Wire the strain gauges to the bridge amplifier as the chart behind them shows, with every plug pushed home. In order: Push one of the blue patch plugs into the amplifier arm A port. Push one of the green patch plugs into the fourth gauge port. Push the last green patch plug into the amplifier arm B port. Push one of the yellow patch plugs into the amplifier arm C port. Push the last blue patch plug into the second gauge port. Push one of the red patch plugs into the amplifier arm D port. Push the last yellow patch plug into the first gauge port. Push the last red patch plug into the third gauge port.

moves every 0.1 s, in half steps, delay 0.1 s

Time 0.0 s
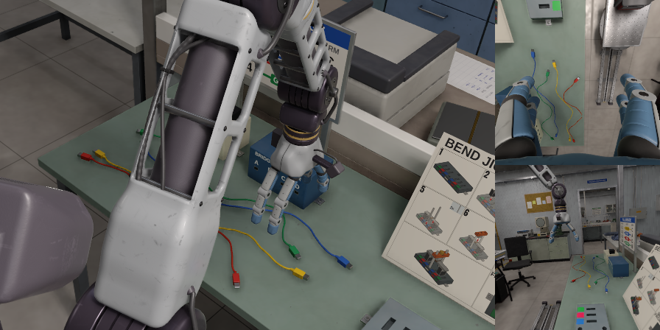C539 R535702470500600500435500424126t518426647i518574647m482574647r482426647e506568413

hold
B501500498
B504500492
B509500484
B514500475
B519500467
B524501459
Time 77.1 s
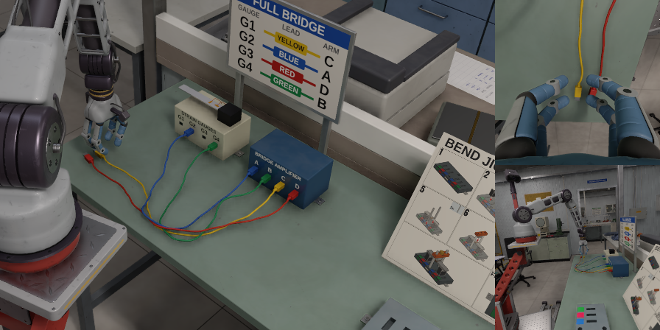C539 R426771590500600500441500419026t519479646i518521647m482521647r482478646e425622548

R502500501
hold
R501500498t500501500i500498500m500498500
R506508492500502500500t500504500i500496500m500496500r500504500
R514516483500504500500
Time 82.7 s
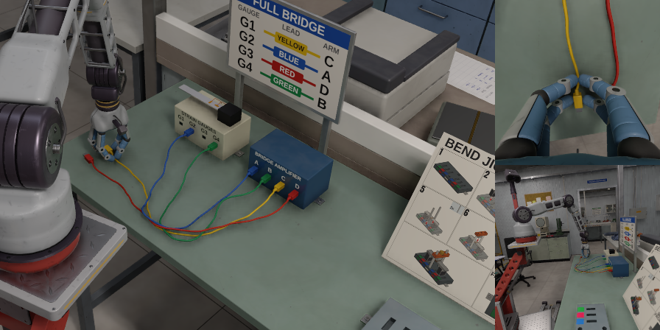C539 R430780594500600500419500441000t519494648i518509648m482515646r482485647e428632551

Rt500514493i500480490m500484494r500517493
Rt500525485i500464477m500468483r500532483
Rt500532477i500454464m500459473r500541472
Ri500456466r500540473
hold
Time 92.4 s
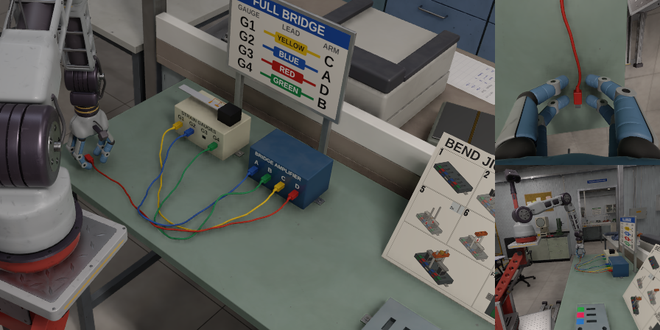C539 R419779584500600500423500436021t518481647i518518647m482520646r482480646e420628549

R500508500t500505500i500494500m500495500r500505500
Rt500505500i500494500m500495500r500505500
R500500500t500505500i500494500m500495500r500505500
Rt500505500i500494500m500495500r500505500
Rt500505500i500494500m500500499r500500499
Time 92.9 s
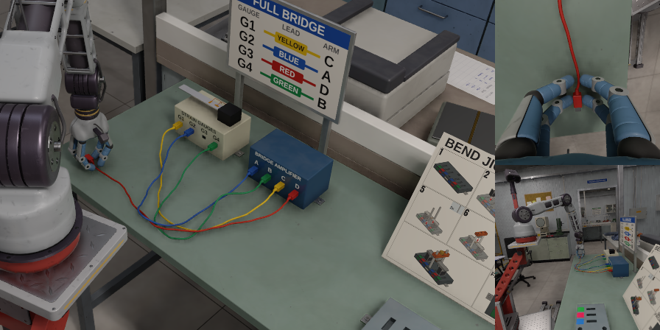C539 R419780584500600500423500436005t518489647i518510647m482514647r482485647e420628550

Rt500505500i500493500m500501500r500500499
Rt500505500i500493499
Rt500506499i500492499
Rt500508499
Rt500509496i500487494m500490496r500509497
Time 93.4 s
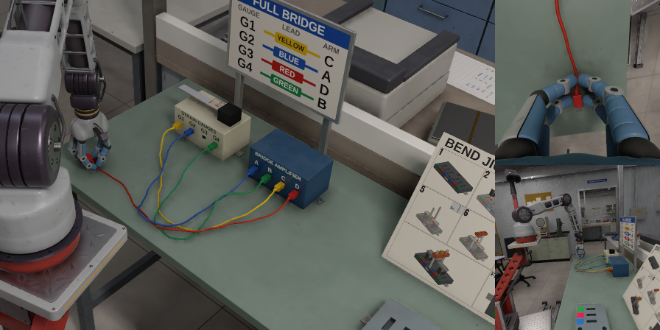C539 R419780584500600500423500436000t518493649i518508649m482515647r482485646e420628550

Rt500521488i500470482m500473487r500526488
Rt500531479i500456467m500460475r500538476
Rt500533477i500454463m500458471r500541472
Ri500454464m500459472r500540473
Rt501529480i500457466
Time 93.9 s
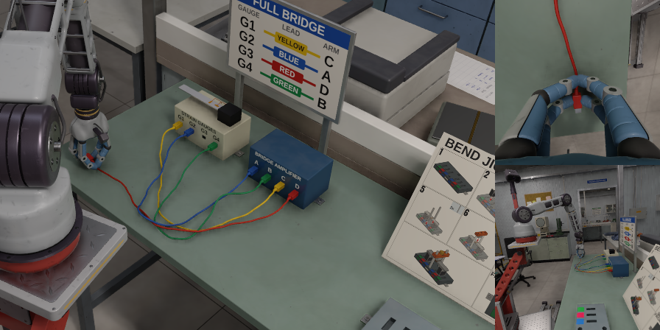C539 R419780584500600500423500436000t518497646i518505647m482511646r482487646e420628550

hold
R500494500
R500480500
R504460501500504500500i500456465
R512442501500514500500t500529480
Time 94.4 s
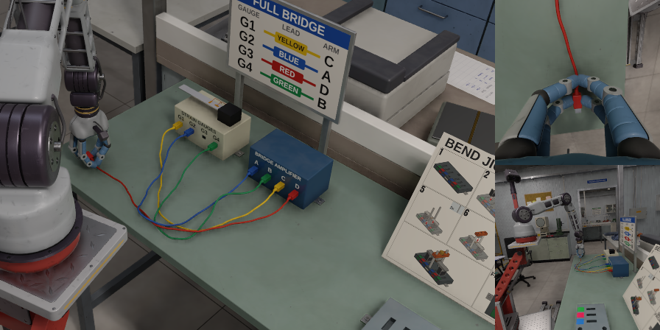C539 R419776584500600500423500437000t518497646i518505648m482511646r482487646e420625549

R520434500500524500500
R527434500500532500500
R538442502500538500500
R548450502500540500500
R555458502500540500500
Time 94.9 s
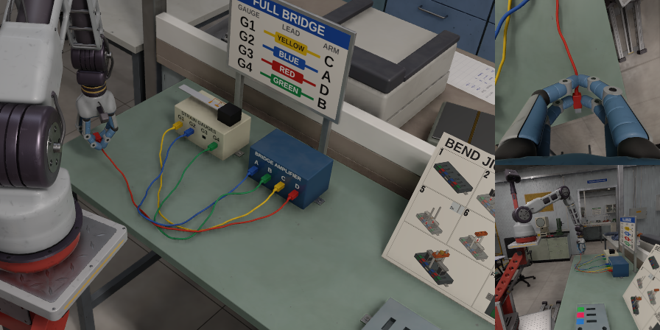C539 R427761584500600500408500460000t518497646i518505648m482511646r482487646e426612543

R562466503500540500500
R566476503500540500500
R570482506500540500500
R571488504498540499500
R571494504498540499500
